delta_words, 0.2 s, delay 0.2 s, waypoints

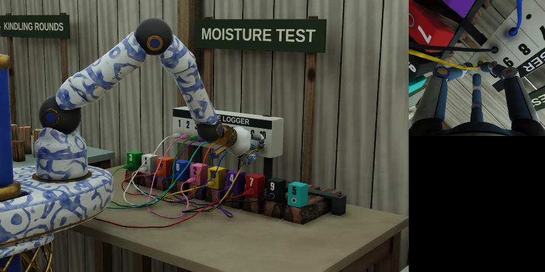R 165 382 1877, 58 37 72, 9 -91 40, 17, tips 0 -17 146, 14 8 146, -14 8 146. Base. Camera 1364, 0 18 98, 100 -1 0

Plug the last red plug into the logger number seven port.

R left 40 up 34 near 19 tipnear 6 ccw 1 tipleft 4 open 6t500498501i502502501m497502501 B500500500
